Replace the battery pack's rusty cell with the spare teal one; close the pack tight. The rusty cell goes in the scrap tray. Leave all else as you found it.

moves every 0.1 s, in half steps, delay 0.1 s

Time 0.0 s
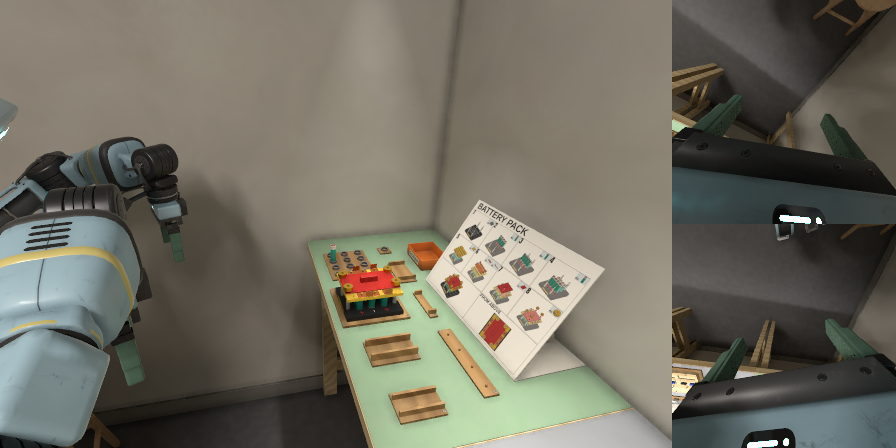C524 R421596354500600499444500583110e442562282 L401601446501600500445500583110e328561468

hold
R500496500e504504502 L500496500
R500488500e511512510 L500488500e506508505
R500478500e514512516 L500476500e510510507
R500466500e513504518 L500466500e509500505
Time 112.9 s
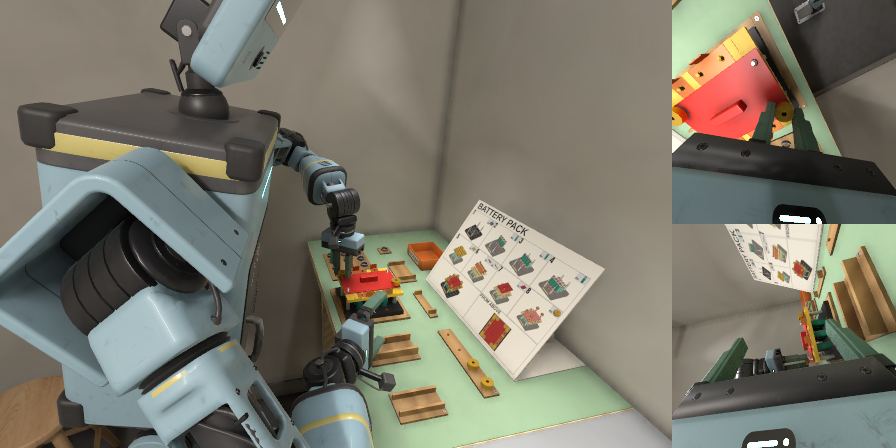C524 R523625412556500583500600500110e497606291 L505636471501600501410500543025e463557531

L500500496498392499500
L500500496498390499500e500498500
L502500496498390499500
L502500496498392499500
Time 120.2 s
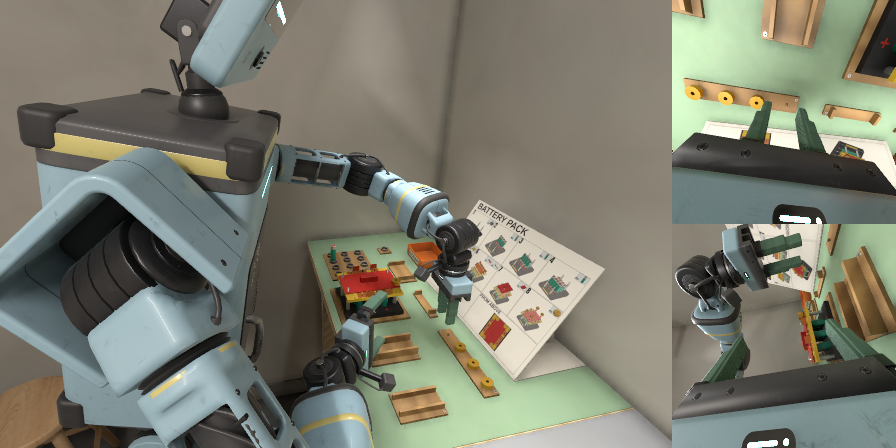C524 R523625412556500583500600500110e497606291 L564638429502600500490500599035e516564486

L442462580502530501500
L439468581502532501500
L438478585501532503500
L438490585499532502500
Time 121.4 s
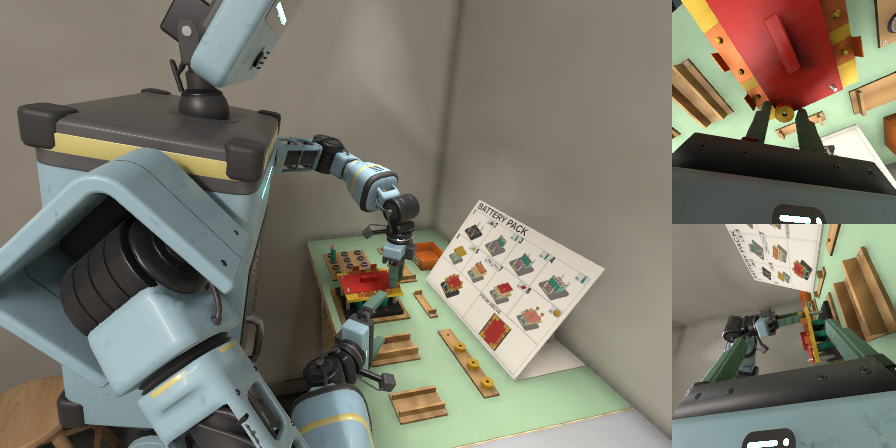C524 R523625412556500583500600500110e497606291 L541636461501600500549499587035e492559517

L500500500
L500500500500500500497
L500500500500506500500
L502502501500510500483
L502502501500504500500e503492499
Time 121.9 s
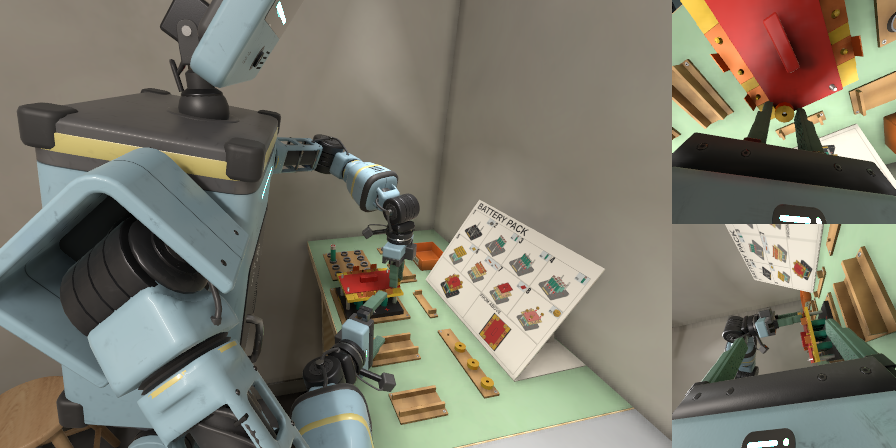C524 R523625412556500583500600500110e497606291 L541636461502600500551499586032e492559517

L500502500500488500500
L500502500500450500500
L500500500500412500500
L500500500499392502500
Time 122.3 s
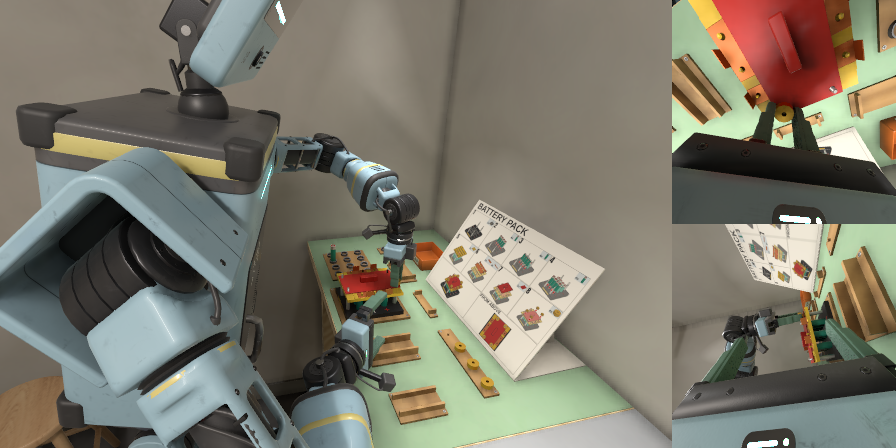C524 R523625412556500583500600500110e497606291 L541636461502600500538499592025e492558517

L500500500499390502500
L500500500500390500500
L500500500500390500500e499504502
L500500500500392500500
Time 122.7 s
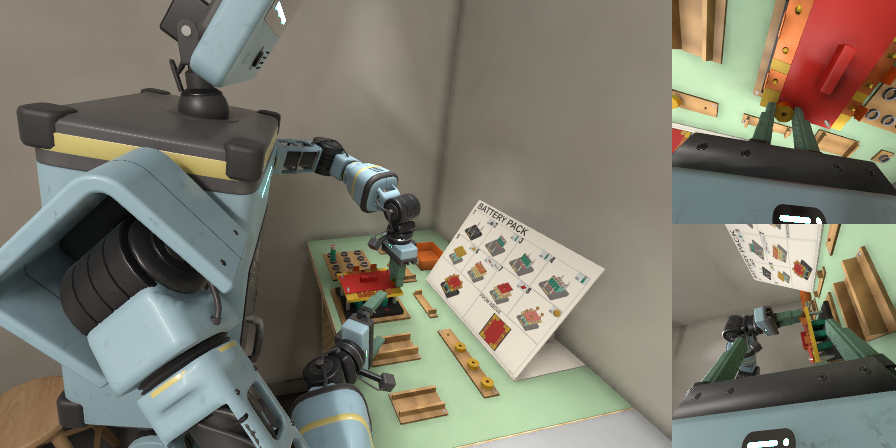C524 R523625412556500583500600500110e497606291 L541636461501600500459500591025e492561517

L500502500500392500500
L500502500500390500500
L500500500500390500500
L500502500500390500500e497504501
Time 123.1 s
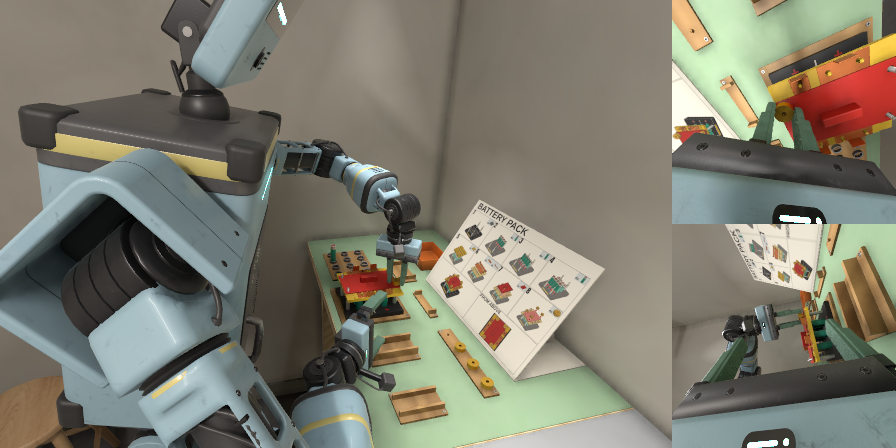C524 R523625412556500583500600500110e497606291 L541636461500600500405500532025e491563517

L501502498500392500500
L501502498500392500500
L501502498500390500500
L501502498500390500500
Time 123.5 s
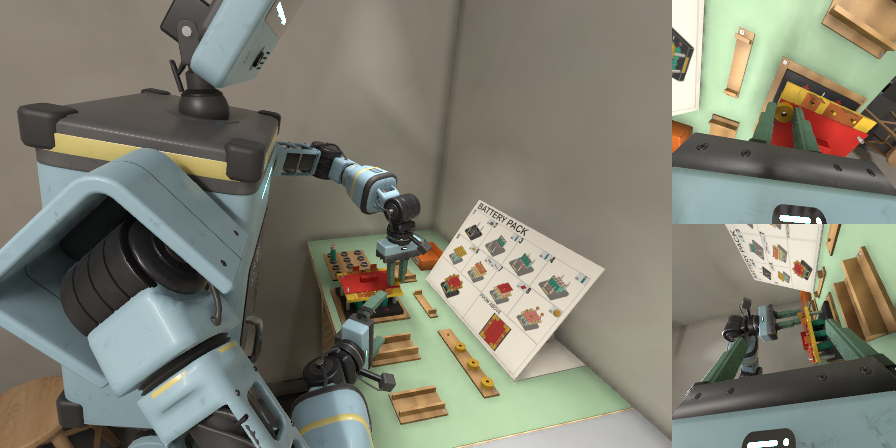C524 R523625412556500583500600500110e497606291 L541636461500600500412500453025e491564517

L501502498501392498500
L500502500501392498500e497504501
L502502501500390500500
L502502501500390500500
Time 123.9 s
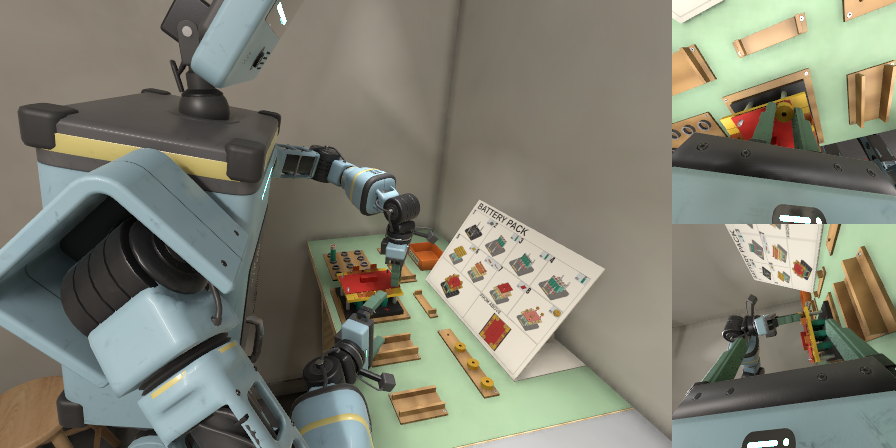C524 R523625412556500583500600500110e497606291 L541636461501600500475500403025e490566517

L502502501500392500500
L502502501500392500500
L502502501500390500500
L502502501500390500500e498506499
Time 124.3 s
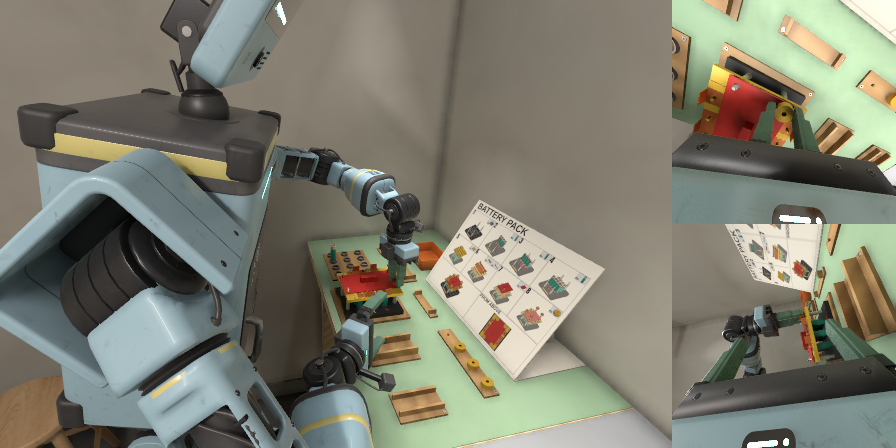C524 R523625412556500583500600500110e497606291 L541636461501600499553499415025e489569517

L502502501500392500500
L502502501500392500500
L502502501500398500500
L502502501500436500500
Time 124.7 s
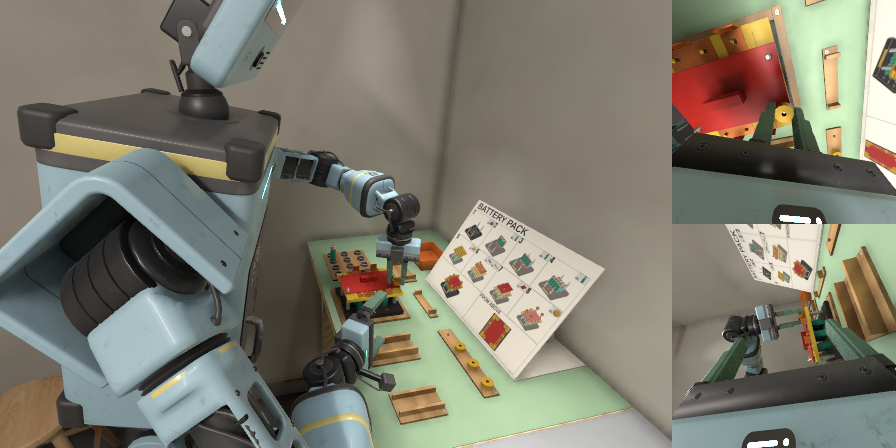C524 R523625412556500583500600500110e497606291 L541636461501600499598499482025e488571517

L502502501500476500500
hold
hold
L500502500500546500510
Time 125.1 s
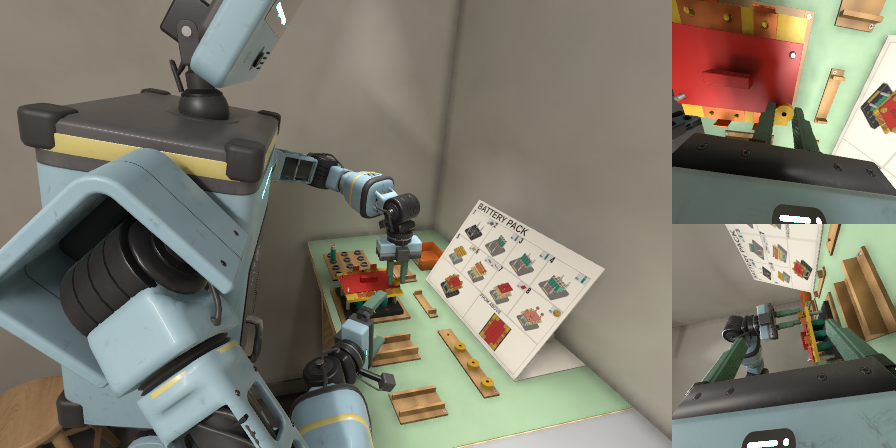C524 R523625412556500583500600500110e497606291 L541636461501600500599499511025e488572516

L500502500500592500508e504486502
L502500501500610500500
L502498501500610500500
L498500499500608500500
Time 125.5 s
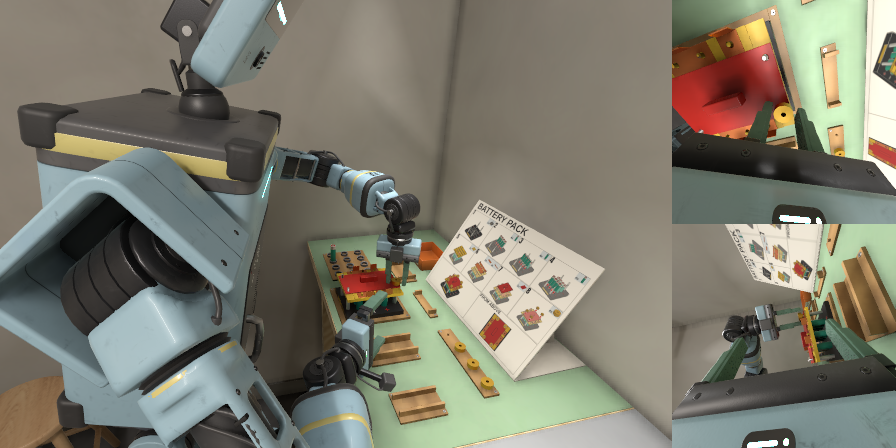C524 R523625412556500583500600500110e497606291 L542636461501600499591499458033e488570517

L498500499500608500500
L500500500500608500500e504486502
L500500500500608500500
L500500500500608500500
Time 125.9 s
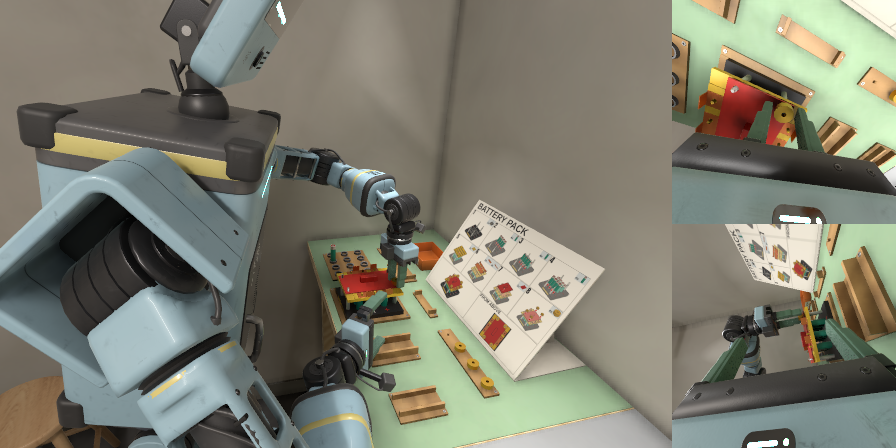C524 R523625412556500583500600500110e497606291 L541636461501600500531499405033e489568517

L500500500500610500500
L500500500500610500500
L500500500500608500500e504486502
L500500500500608500500
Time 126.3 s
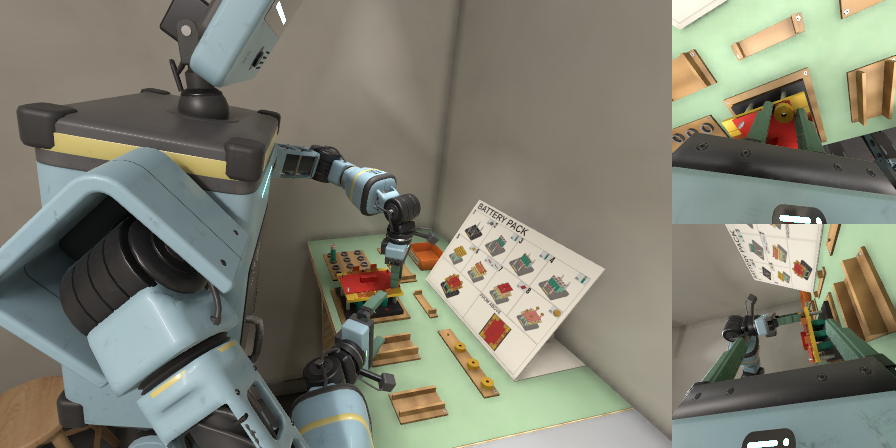C524 R523625412556500583500600500110e497606291 L541636461500600500452500412033e490566517

L500500500500608500500
L500500500500608500500
L500500500500608500500
L500500500500610500500e504486500
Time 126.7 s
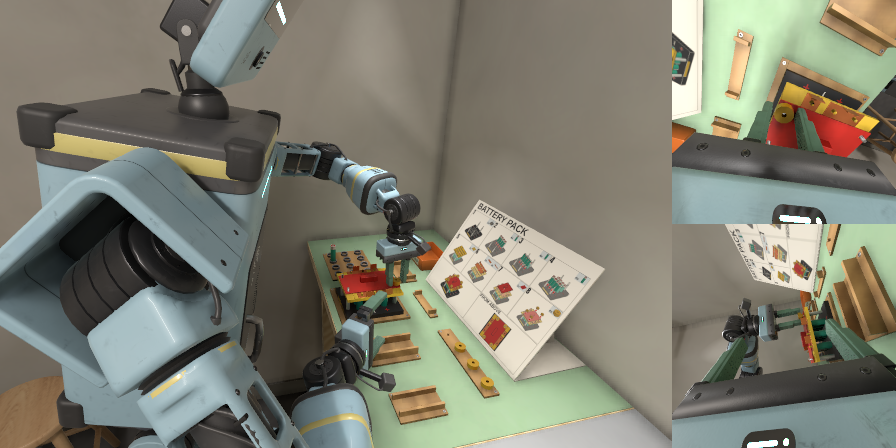C524 R523625412556500583500600500110e497606291 L541636461501600500403501475033e491564517

L500500500500610500500
L500498500500608500500
L500500500500608500500
L500500500500608500500
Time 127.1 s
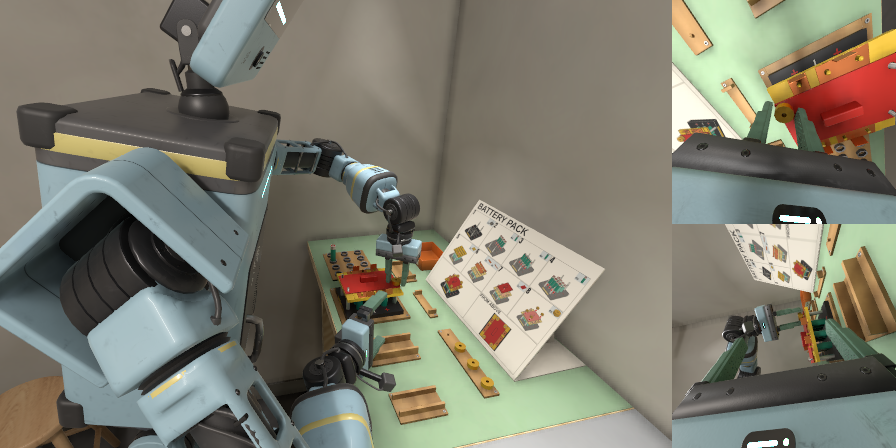C524 R523625412556500583500600500110e497606291 L541636461501600500416501554033e491562517

L500500500502608501500
L500500500502608501500e505488498
L500500500500610500500
L502500501500610500500
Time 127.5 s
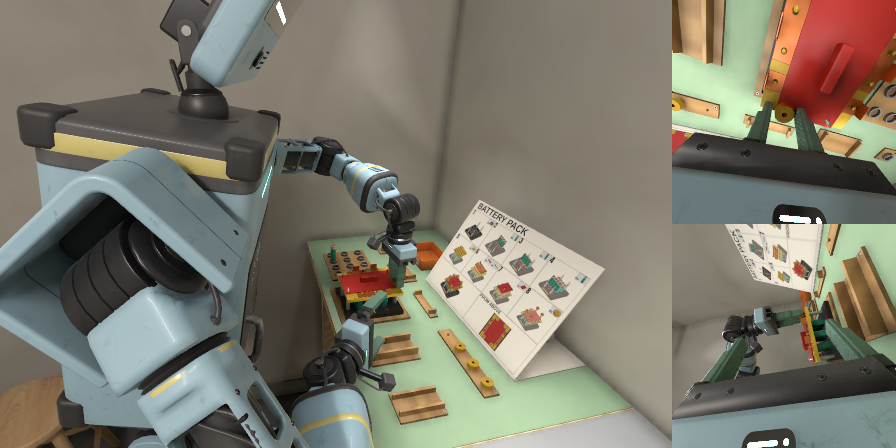C524 R523625412556500583500600500110e497606291 L541636461501600500482500598033e492560517

L499500502502602501500
L500500500500568500500
L500500500500532500483
L500500500500508500500
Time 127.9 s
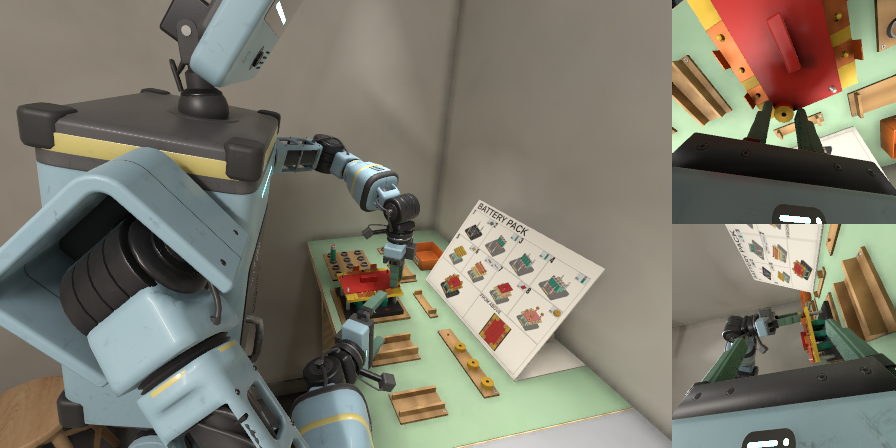C524 R523625412556500583500600500110e497606291 L541636461501600500549500587033e492559517

L500500500500488500500
L500500500500448500500e503498499
L500500500500410500500
L500500500500394500500
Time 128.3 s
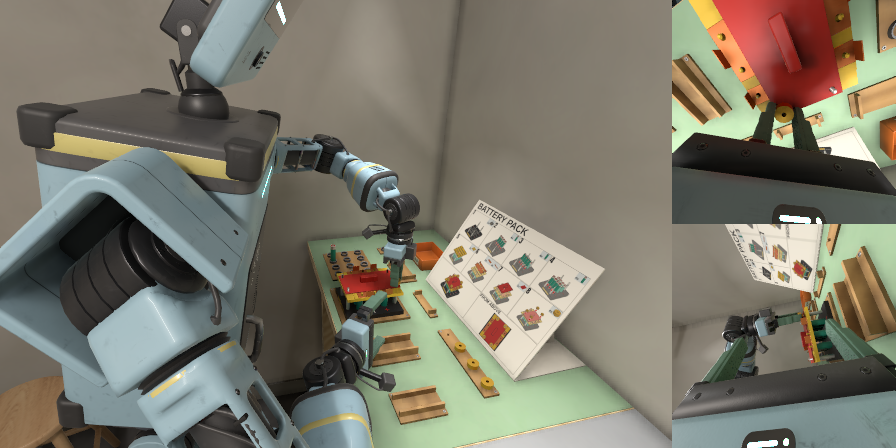C524 R523625412556500583500600500110e497606291 L541636461501600500538500593025e492559517

L500500500500392500500
L500500500500390500500
L500500500500390500500e498504499
L500500500500392500500
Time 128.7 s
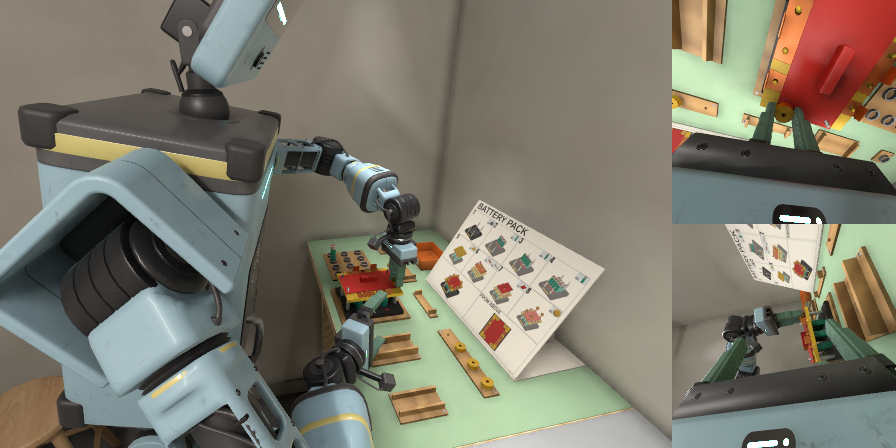C524 R523625412556500583500600500110e497606291 L541636461501600500459500591025e492561517

L500500500500392500500
L500500500500390500500
L500500500500390500500
L500500500500390500500e497504501
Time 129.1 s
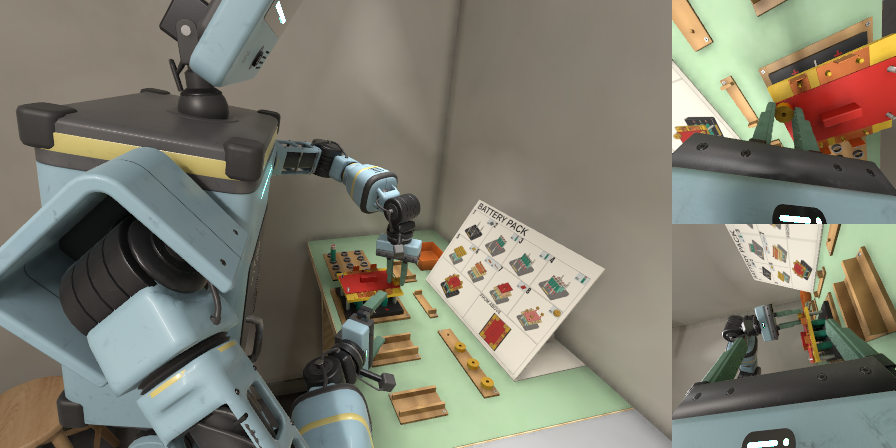C524 R523625412556500583500600500110e497606291 L541636461501600500405500532025e491562517

L500500500500390500500
L500500500500392500500
L500500500500392500500
L500500500500390500500
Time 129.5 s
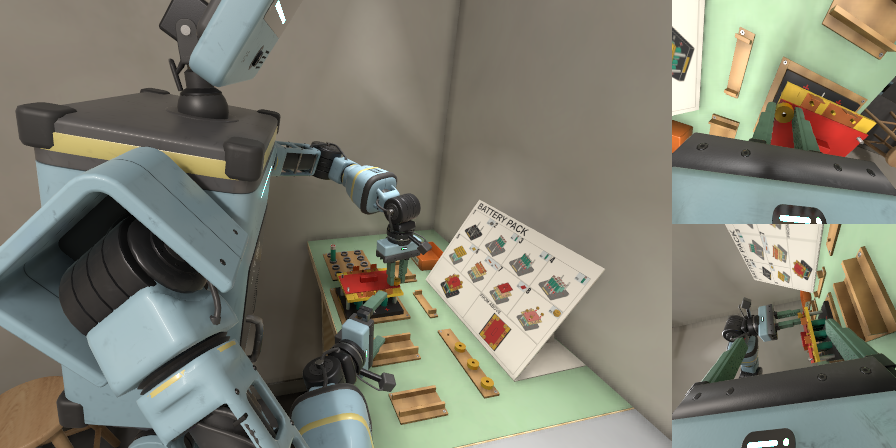C524 R523625412556500583500600500110e497606291 L541636461500600500412500453025e490564517

L500500500500390500500
L500500500500392500500e499504502
L500500500500392500500
L500500500500390500500
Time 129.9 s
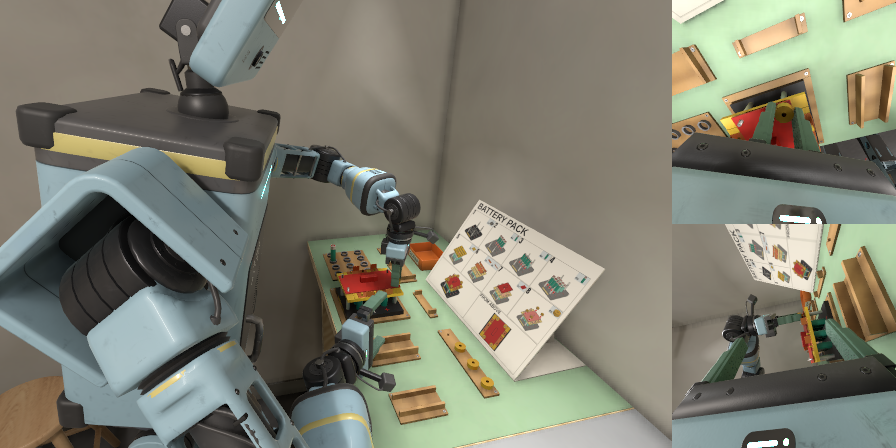C524 R523625412556500583500600500110e497606291 L541636461500600500475500403025e490566517

L500500500500390500500
L500500500500392500500
L500500500500390500500e498506499
L500500500500390500500
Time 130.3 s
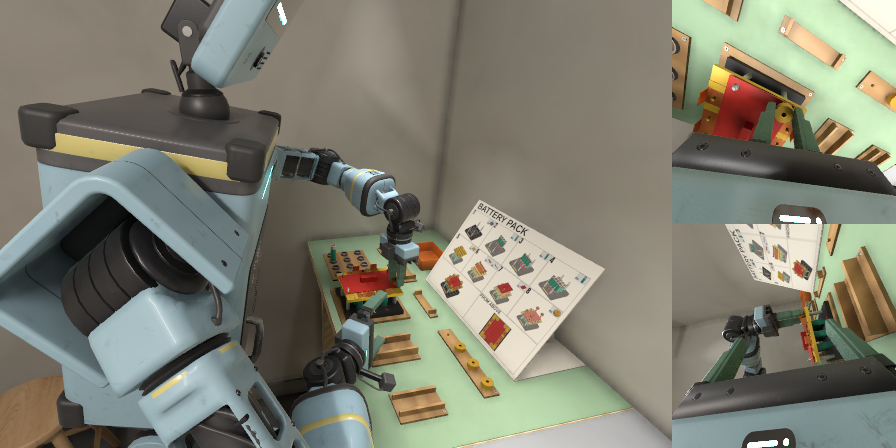C524 R523625412556500583500600500110e497606291 L541636461501600499553499415025e489569517

L500500500500392500500
L500500500500390500500
L500500500500398500500
L500500500500436500500
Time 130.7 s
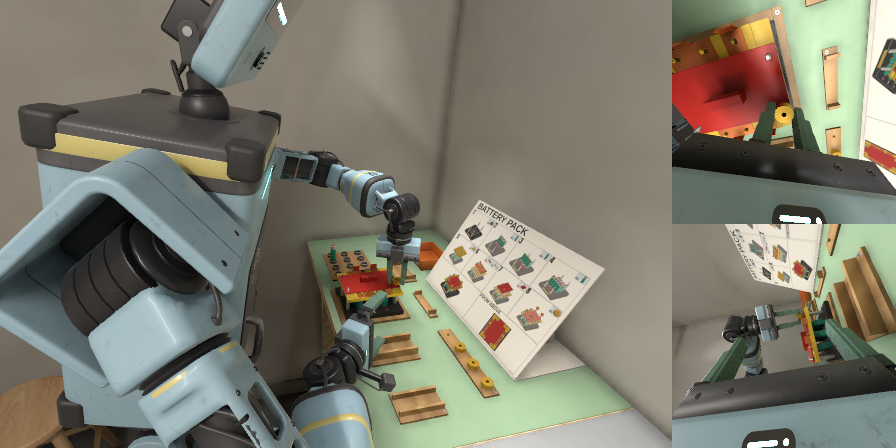C524 R523625412556500583500600500110e497606291 L541636461501600499598499482025e488571517

hold
hold
hold
L500500500500546500510e504488502
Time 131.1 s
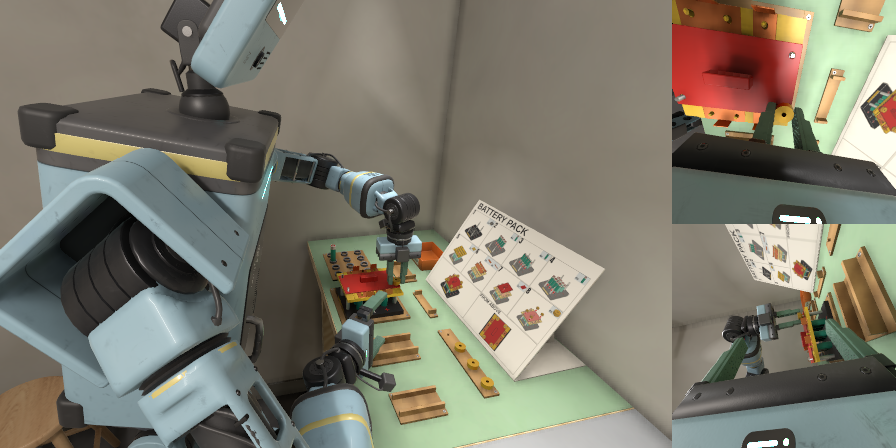C524 R523625412556500583500600500110e497606291 L541636461501600499599499510025e488572517

L500500500500590500508
L500500500500608500500
L500500500500608500500
L500500500500608500500
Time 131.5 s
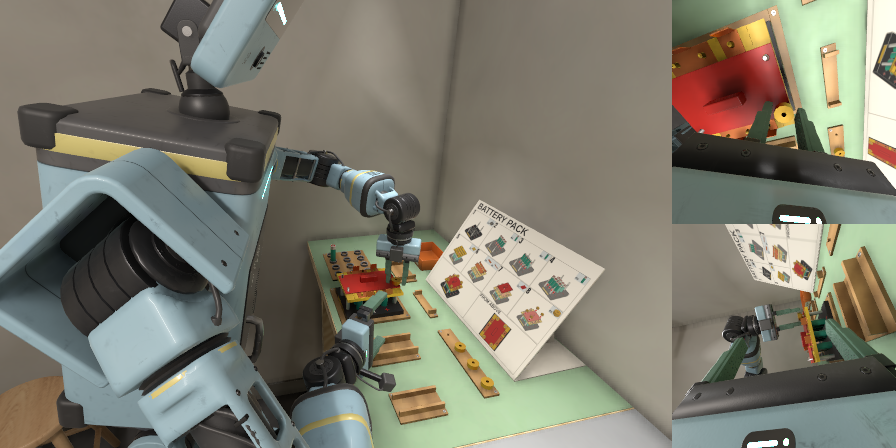C524 R523625412556500583500600500110e497606291 L541636461501600499591499458033e488570517

L500500500500608500500e504486502
L500500500501610498500
L500498500501610498500
L500500500500608500500
